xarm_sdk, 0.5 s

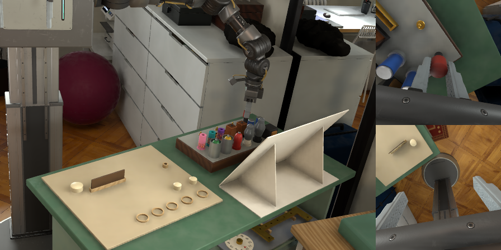R 383 -53 509, 0 0 -100, 0 -100 0, 110. L 176 794 91, -1 0 -100, -87 50 0, 26. Base. Camera 1734 -133 925, -82 36 -46, 34 93 12
right.set_servo_cartesian([382.7, -53.4, 508.8, -180.0, 0.0, 0.0])
right.set_gripper_position(850)
left.set_servo_cartesian([176.4, 794.2, 90.7, 179.8, -0.3, -119.8])
left.set_gripper_position(198)
base.move(0.0, 0.0, 0.0)

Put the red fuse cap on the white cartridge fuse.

right.set_servo_cartesian([382.9, -53.1, 508.7, -180.0, 0.0, 0.0])
left.set_servo_cartesian([176.9, 794.7, 99.1, 179.8, -0.3, -119.8])
left.set_gripper_position(0)
base.move(0.0, 0.1, 0.0)
